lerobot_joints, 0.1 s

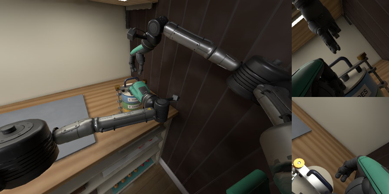R joints 108 45 -80 83 82 -73 20, 627 -184 258, 0 0 -100, 94 33 -1, 30, tips 15 24 125, 24 69 126, 6 70 125, -10 40 66, -22 39 59. L joints 85 -9 -92 81 -5 -99 93, 566 -162 164, 70 11 -71, -70 -12 -71, 0, tips 22 -44 80, 17 -50 125, 6 -44 74, -10 -40 66, -23 -39 59. Torso joints 225. Base. Camera 149 -34 461, 74 -32 -59, -36 -93 5
{"right_j1.pos": 107.9, "right_j2.pos": 45.2, "right_j3.pos": -80.2, "right_j4.pos": 83.2, "right_j5.pos": 82.5, "right_j6.pos": -72.6, "right_j7.pos": 20.0, "right_grip.pos": 32, "right_thumb_x.pos": 14.8, "right_thumb_y.pos": 24.0, "right_thumb_z.pos": 124.5, "right_index_x.pos": 24.1, "right_index_y.pos": 69.3, "right_index_z.pos": 125.8, "right_middle_x.pos": 6.2, "right_middle_y.pos": 69.5, "right_middle_z.pos": 125.0, "right_ring_x.pos": -9.7, "right_ring_y.pos": 40.0, "right_ring_z.pos": 66.3, "right_little_x.pos": -21.5, "right_little_y.pos": 39.3, "right_little_z.pos": 59.2, "left_j1.pos": 84.9, "left_j2.pos": -9.1, "left_j3.pos": -91.6, "left_j4.pos": 80.7, "left_j5.pos": -4.8, "left_j6.pos": -99.3, "left_j7.pos": 93.2, "left_grip.pos": 0, "left_thumb_x.pos": 21.6, "left_thumb_y.pos": -43.8, "left_thumb_z.pos": 80.3, "left_index_x.pos": 16.9, "left_index_y.pos": -49.8, "left_index_z.pos": 125.0, "left_middle_x.pos": 6.5, "left_middle_y.pos": -43.8, "left_middle_z.pos": 74.4, "left_ring_x.pos": -9.8, "left_ring_y.pos": -40.5, "left_ring_z.pos": 66.4, "left_little_x.pos": -22.7, "left_little_y.pos": -38.8, "left_little_z.pos": 59.3, "t1.pos": 224.9, "forward.pos": 0.0, "left.pos": 0.0, "turn_left.pos": 0.0}

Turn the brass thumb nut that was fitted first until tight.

{"right_j1.pos": 106.5, "right_j2.pos": 42.2, "right_j3.pos": -78.3, "right_j4.pos": 78.8, "right_j5.pos": 91.8, "right_j6.pos": -71.2, "right_j7.pos": 1.3, "right_grip.pos": 32, "right_thumb_x.pos": 14.9, "right_thumb_y.pos": 24.0, "right_thumb_z.pos": 124.1, "right_index_x.pos": 24.1, "right_index_y.pos": 69.2, "right_index_z.pos": 125.8, "right_middle_x.pos": 5.6, "right_middle_y.pos": 69.3, "right_middle_z.pos": 125.0, "right_ring_x.pos": -9.7, "right_ring_y.pos": 40.1, "right_ring_z.pos": 65.7, "right_little_x.pos": -21.4, "right_little_y.pos": 39.3, "right_little_z.pos": 59.3, "left_j1.pos": 84.8, "left_j2.pos": -9.1, "left_j3.pos": -91.8, "left_j4.pos": 80.3, "left_j5.pos": -4.6, "left_j6.pos": -98.9, "left_j7.pos": 93.3, "left_grip.pos": 0, "left_thumb_x.pos": 22.4, "left_thumb_y.pos": -44.2, "left_thumb_z.pos": 81.1, "left_index_x.pos": 16.3, "left_index_y.pos": -52.3, "left_index_z.pos": 124.8, "left_middle_x.pos": 6.5, "left_middle_y.pos": -43.8, "left_middle_z.pos": 74.3, "left_ring_x.pos": -10.4, "left_ring_y.pos": -40.3, "left_ring_z.pos": 67.1, "left_little_x.pos": -22.7, "left_little_y.pos": -38.8, "left_little_z.pos": 59.2, "t1.pos": 224.3, "forward.pos": 0.0, "left.pos": 0.0, "turn_left.pos": 0.0}
